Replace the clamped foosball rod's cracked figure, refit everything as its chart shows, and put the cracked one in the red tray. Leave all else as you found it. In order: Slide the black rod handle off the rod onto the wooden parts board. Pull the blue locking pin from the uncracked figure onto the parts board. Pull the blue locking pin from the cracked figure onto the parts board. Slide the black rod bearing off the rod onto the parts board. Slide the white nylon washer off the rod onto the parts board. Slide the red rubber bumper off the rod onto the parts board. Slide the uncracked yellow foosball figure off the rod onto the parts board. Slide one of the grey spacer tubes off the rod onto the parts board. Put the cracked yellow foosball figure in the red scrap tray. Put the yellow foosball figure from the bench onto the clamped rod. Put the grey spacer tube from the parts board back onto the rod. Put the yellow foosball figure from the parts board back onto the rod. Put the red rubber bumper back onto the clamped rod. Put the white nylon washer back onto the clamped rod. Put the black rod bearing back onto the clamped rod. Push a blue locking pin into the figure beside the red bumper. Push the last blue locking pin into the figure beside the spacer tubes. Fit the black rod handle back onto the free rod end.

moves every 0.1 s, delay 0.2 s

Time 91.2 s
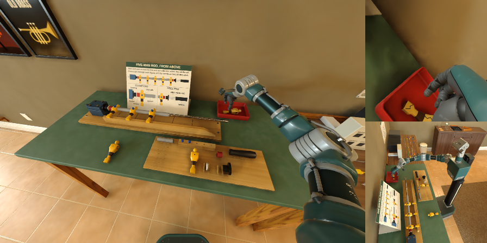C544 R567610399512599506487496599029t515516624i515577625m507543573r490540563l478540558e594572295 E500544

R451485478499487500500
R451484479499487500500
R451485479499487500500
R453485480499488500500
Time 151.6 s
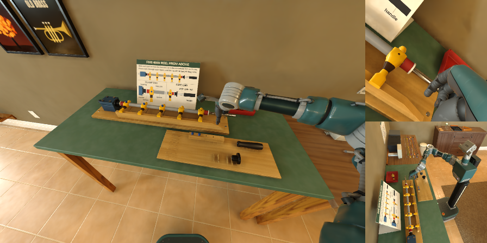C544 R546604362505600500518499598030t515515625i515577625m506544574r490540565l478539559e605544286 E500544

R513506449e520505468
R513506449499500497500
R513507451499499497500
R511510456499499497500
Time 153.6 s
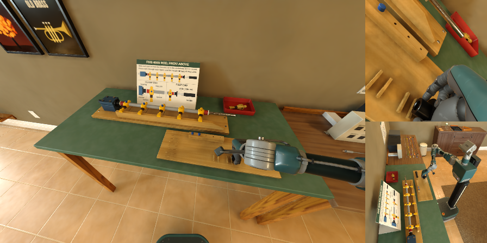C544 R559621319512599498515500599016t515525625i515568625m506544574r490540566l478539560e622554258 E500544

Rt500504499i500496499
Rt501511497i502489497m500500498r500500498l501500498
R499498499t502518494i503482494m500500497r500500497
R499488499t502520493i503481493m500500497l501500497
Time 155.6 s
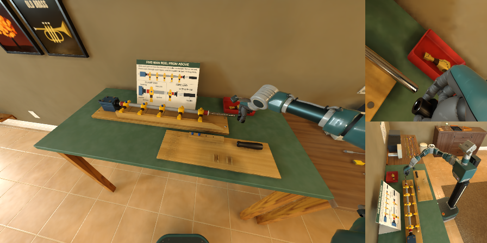C544 R581612375504600498516501599011t515528624i515565625m507545563r490542556l478541551e612549276 E500544

Re498501503
hold
hold
R495500499500501499500
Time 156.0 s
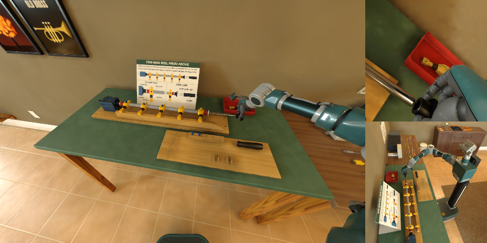C544 R581613379504600499516500599011t515528624i515565625m507545563r490542556l478541551e609548280 E500544

R493500500
R491500500500501500500
R491499500
R491499500
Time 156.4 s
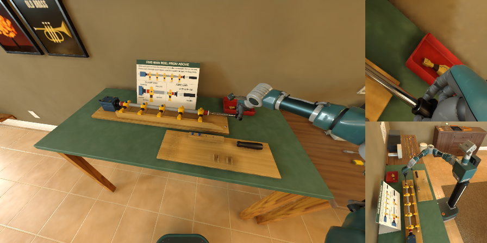C544 R580613379504600499517500599011t515528624i515565625m507545563r490542556l478541551e609548281 E500544

R491499500
hold
hold
hold
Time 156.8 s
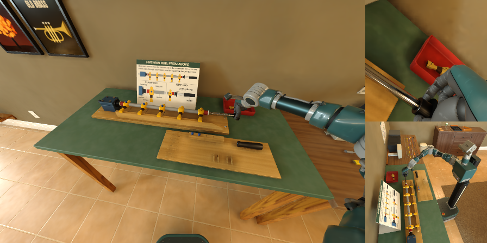C544 R576613380504600499517500598011t515528624i515565625m507545563r490542556l478541551e608548283 E500544

R488499501
R475499503
R461499506
R454500507e479498522
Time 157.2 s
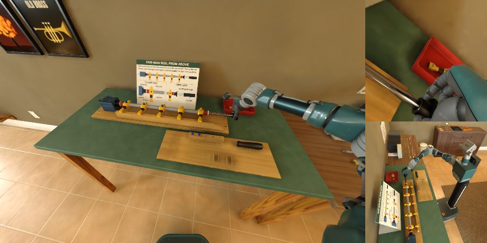C544 R573613381504600499517500598011t515528624i515565625m507545563r490542556l478541551e607548284 E500544

R451500507e475496524
R454499507
R463499505
R474499503
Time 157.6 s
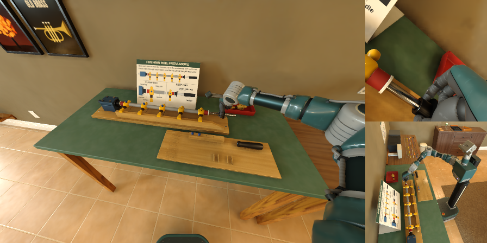C544 R554613384504600499517500598011t515528624i515565625m507545563r490542556l478541551e598547293 E500544

R482499502
R487499501
R492499500
hold
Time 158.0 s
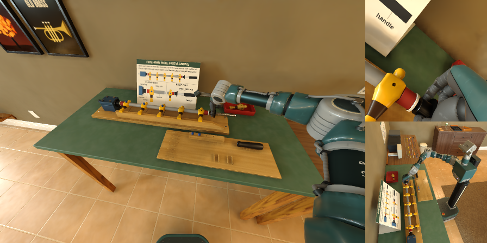C544 R543612386504600499517500598011t515528624i515565625m507545563r490542556l478541551e591547299 E500544

hold
R500499499501500501500t501515496i503485496
R500499499501500502500t500505499i501495499
Rt500499500i500501500
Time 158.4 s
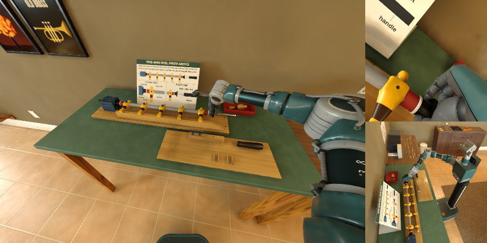C544 R542612386504600499517500598011t515528624i515565625m507545563r490542556l478541551e590547300 E500544

R499500499t500499500i499501500
Rt500498500i499502500
R499498499t500498500i500502500
R499489499t500494500i500506500m500500502r500499501l500499501
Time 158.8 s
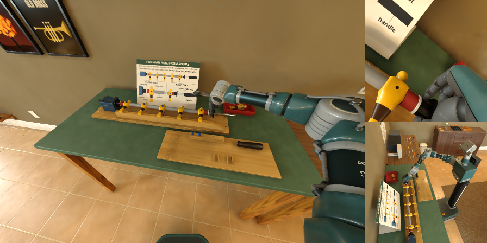C544 R542612386502600500518500598014t515526624i515567625m507545563r490542556l478541551e591547299 E500544

R498479498500500499500t500490500i500511500m500499505r500497503l501498503
R495472493t500490500i500510500m500498507r500499506l501498505e500485498
R492471486m499499507r500499505
R488479477m499500506
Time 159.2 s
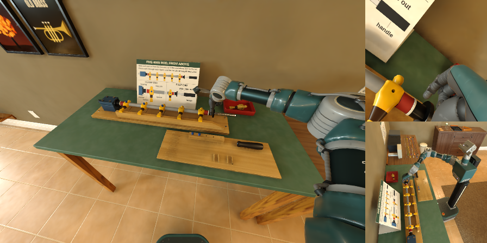C544 R542607385503600500517500598026t515519625i515575626m507544567r490540558l479540553e591546299 E500544

R484491471500500501500r500500502l500500502
R486497475500500502500m500500502r500500502
R490499483r500500502l500500502
R494500491r500500502l500500502
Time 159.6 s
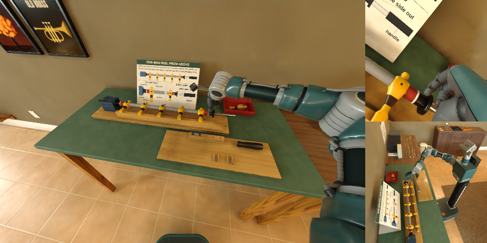C544 R537600376502600500517499598032t515514624i515579625m506544573r490540563l479539557e593541296 E500544

Rr500500502
hold
R499499499
hold
Rt500497501i500504501
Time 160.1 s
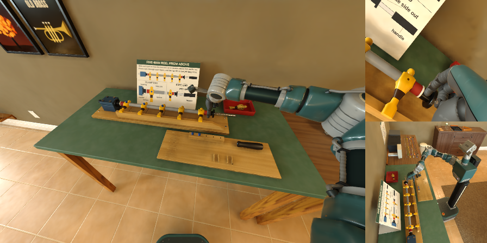C544 R535600373501600500517500598032t515514624i515579625m506543574r490540566l478539559e594541296 E500544

Rt500489501i500513501
Rt500481500i500520499
Rt500479498i500521497
Rt500484497
hold
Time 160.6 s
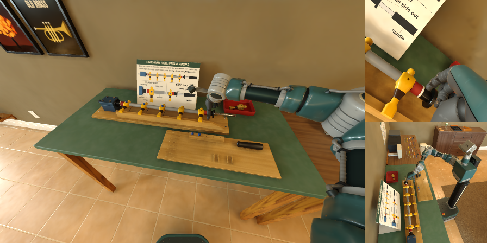C544 R535600373501600500517500598055t515500625i515596626m506543574r490540566l478539559e594541296 E500544

hold
hold
hold
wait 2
R496503494t500511502i500490502
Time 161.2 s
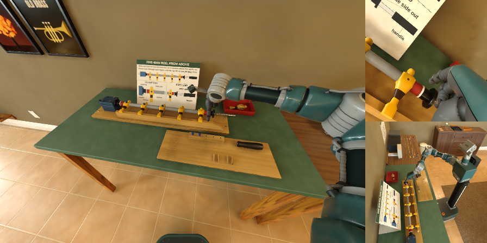C544 R535600373501600500517500598072t515488623i515605624m506543574r490540566l478539559e594541296 E500544

R493506488t500516502i500484501e501499499
R492508485t500516497i500484496
R492507485t500512492i500488490
R492508486t501511485i501489484
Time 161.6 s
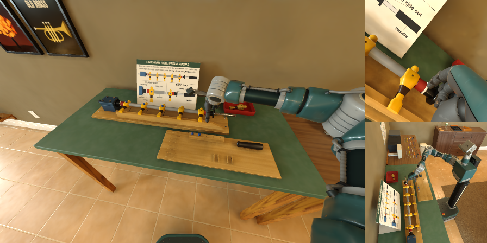C544 R533602370501600500517500598053t515500624i515592625m506543574r490540566l478539559e594541295 E500544

R492508486t501510486i501489487
R492508486t501511490i501490493
R492508485t501512495i501490498
R492507485i501495500
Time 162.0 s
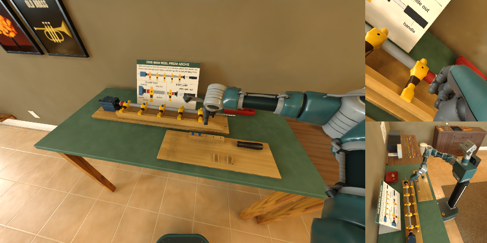C544 R530605364501600500517499598030t516515609i516576608m506543574r490540566l478539559e595542295 E500544

R492507486t501504500i501495500
R492508486i500499500
R491508486t499498500i500496499m500500499r500500499
R492509487t500499500i500498500m500500501r500500501e498502502
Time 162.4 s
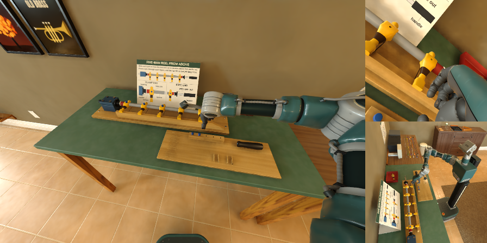C544 R527609358501600500517499598016t517525606i517568608m506543574r490540566l478539559e595543296 E500544

R493511488t500503500i500499500m500500501e498502502
R494513490t501505499i501496499m500500499r500500499
R495515492t500502500i500499500m500501500r499500500
R497515495t500501499i500498499r500500499
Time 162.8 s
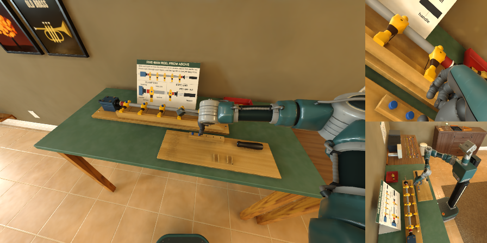C544 R524613353501600500517499598014t517525607i517566608m506543574r490540566l478539559e594544297 E500544

R498516496t500501500i499502500m500500501r500500501
R499515498i500501500
R499512499i500501501
R499506499
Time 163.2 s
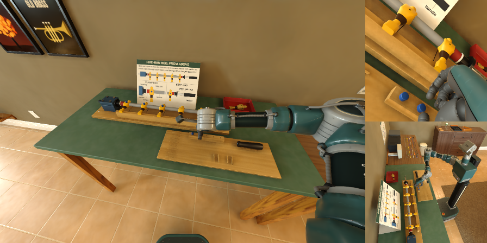C544 R523620352501600500517500598012t517528606i518565607m506544574r490540566l478539559e593548298 E500544

hold
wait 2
Rt500505500i500495500
hold
Ri500495500
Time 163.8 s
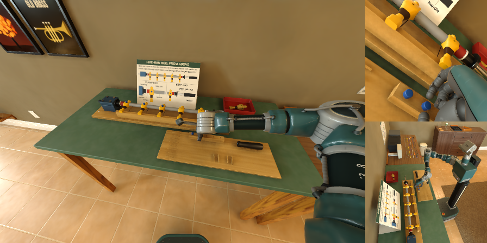C544 R523623352501600500517500598011t517528606i518566608m506543574r490540566l478539559e593550298 E500544

Ri501495500
Ri501495499
Rt501501500i501494499
Rt500498500i500499499
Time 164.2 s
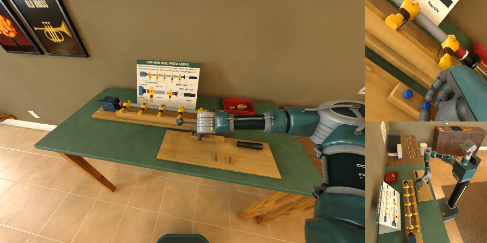C544 R523623352501600500517500598003t517533606i518560608m506543574r490540566l478539559e593550298 E500544

Rt500502498i500498498m500500499r500500499
R499500499t501505497i501495497m500500497r500500497l501500497
Rt501507497i501494497
Rm500500497r500500497
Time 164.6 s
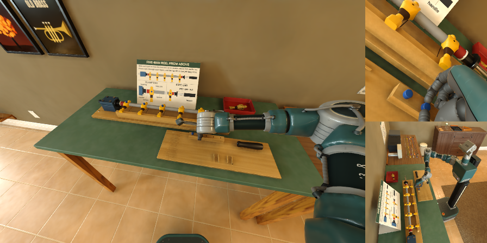C544 R523623352501600500517500598003t517532606i519558607m506543574r490540566l478539559e593550298 E500544

Rt500504499i501494498m500500497r500500497l501501498
R499496499t500502500i501496499m500500497r500500497l501501498
R499490499m500500497r500500497l500500498
R499485499t500502499m500500497l500500498e501490498
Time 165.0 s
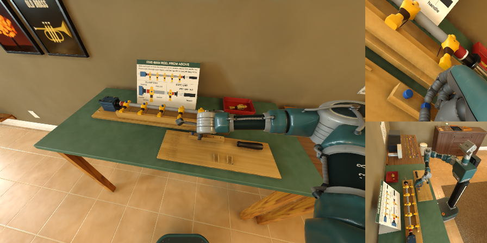C544 R523623352501600500517500598001t518534606i518558608m506543570r490540562l479539556e593550298 E500544

R499482499r500501498l500501498
R499476503
R501468510499501500500
R503468522m500501499r499501499
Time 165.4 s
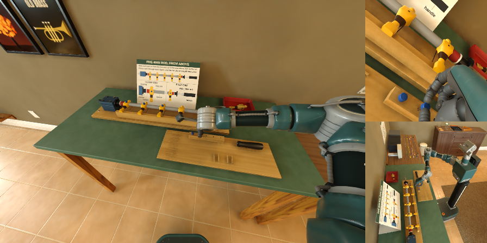C544 R523617352501600500517500598001t518534606i519557608m506544566r490540559l479540553e593546297 E500544

R505475538500500500500e492488504
R507481549
R508485552i500496498r500501500
R507488549t500504498i500495497m500500499r500501499
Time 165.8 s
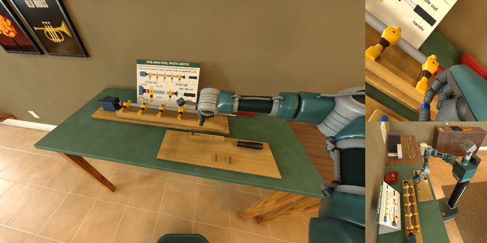C544 R525605362501600499518500598002t518534606i519557608m506544565r490541558l479541553e592541298 E500544

R506492544l500501499e482502512
R505499533t500505497i501494496m500500498r500501498e485504510
R503508519t500506497i501493496e491507506
R501511507t501507497i502492496l500500499
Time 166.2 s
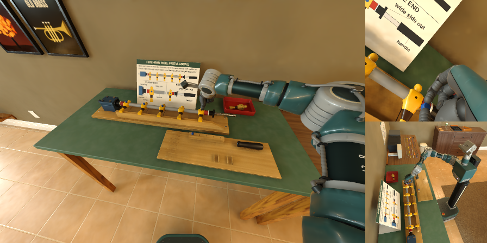C544 R529600383501600499518501598002t518534606i518557608m506544564r490542558l479541552e585541302 E500544

Rt500505497i501493496m500501499r500501499
R499501499t500503499i501496498
R499500499501500500500t500502499m500500501
Rr500499501l501500501
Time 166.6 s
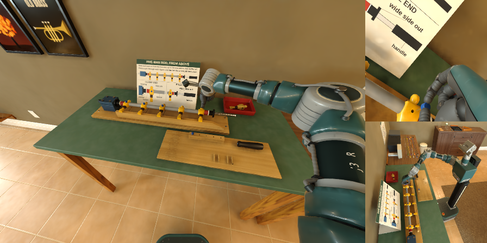C544 R530602388501600499518501598002t518534606i519557608m506545563r490543556l478542551e582543304 E500544

Rm500499502
R498501498
R498504498
R498506498
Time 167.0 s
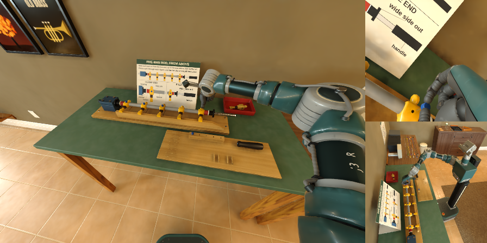C544 R530603389501600500518500598002t517534606i519557608m506545564r490542557l479542551e582543304 E500544

R498506499
R499504499
R500502499
R500502498
